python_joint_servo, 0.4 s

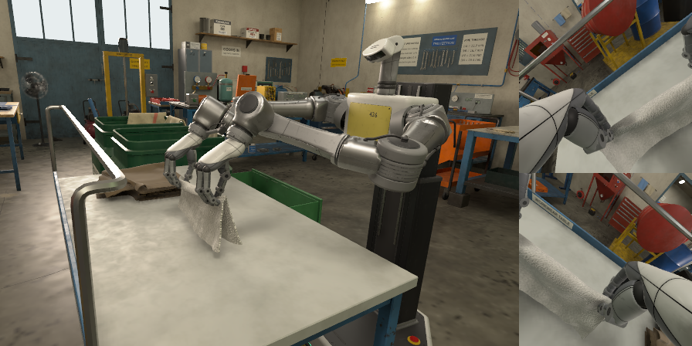R joints 84 33 -74 82 59 -70 63, 786 -16 929, -5 -1 -100, 99 15 -5, 4, tips 18 45 132, 20 65 136, 6 64 135, -11 59 132. L joints 69 49 -55 98 52 -87 66, 755 207 953, -5 -1 -100, -99 -15 5, 2, tips 18 -44 132, 18 -63 136, 5 -61 135, -11 -56 131. Torso joints 626. Base. Camera 983 970 1236, -40 -88 -26, -91 40 4
right.servo_j([1.462, 0.569, -1.291, 1.431, 1.025, -1.222, 1.101])
right.gripper.move(0.004)
right.move_thumb(0.018, 0.045, 0.132)
right.move_index(0.020, 0.065, 0.136)
right.move_middle(0.006, 0.064, 0.135)
right.move_ring(-0.011, 0.059, 0.132)
left.servo_j([1.199, 0.856, -0.956, 1.705, 0.901, -1.510, 1.154])
left.gripper.move(0.002)
left.move_thumb(0.018, -0.044, 0.132)
left.move_index(0.018, -0.063, 0.136)
left.move_middle(0.005, -0.061, 0.135)
left.move_ring(-0.011, -0.056, 0.131)
torso.move(0.626)
base.move(0.000, 0.000, 0.000)

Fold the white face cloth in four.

right.servo_j([1.450, 0.682, -1.298, 1.640, 1.044, -1.276, 1.186])
right.gripper.move(0.000)
right.move_thumb(0.021, 0.075, 0.117)
right.move_index(0.022, 0.042, 0.126)
right.move_middle(0.006, 0.053, 0.130)
right.move_ring(-0.011, 0.059, 0.131)
left.servo_j([1.188, 0.873, -0.945, 1.856, 0.931, -1.605, 1.255])
left.gripper.move(0.000)
left.move_thumb(0.022, -0.076, 0.116)
left.move_index(0.021, -0.040, 0.126)
left.move_middle(0.006, -0.051, 0.130)
